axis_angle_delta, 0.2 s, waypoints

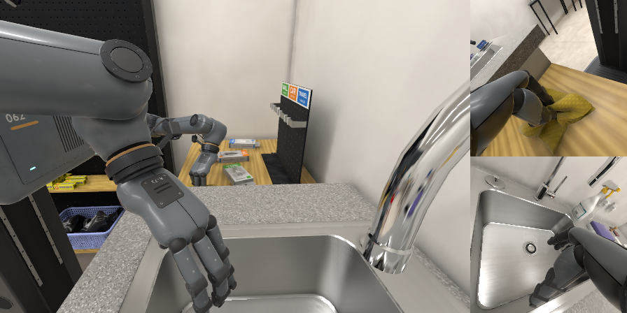R 521 -262 192, 0 0 -100, 82 -57 0, 96, tips 17 -13 122, 29 106 123, 6 107 125, -18 107 121. L 431 186 23, 0 0 -100, 31 95 0, 2, tips 16 -34 124, 24 -52 125, 6 -52 125, -13 -48 121. Base. Camera 593 -466 440, -5 92 -40, 100 5 0

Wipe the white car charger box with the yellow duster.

right position: 0.0 0.0 0.0
left position: 0.0 0.0 3.6; rotation: -0.24 0.96 0.12 0.1; gripper: 0.0; thumb: 0.5 -3.5 -1.7; index: -0.2 2.1 -1.0; middle: 0.0 1.0 -0.6; ring: 0.0 0.0 0.0
base: 0.0 0.0 0.0
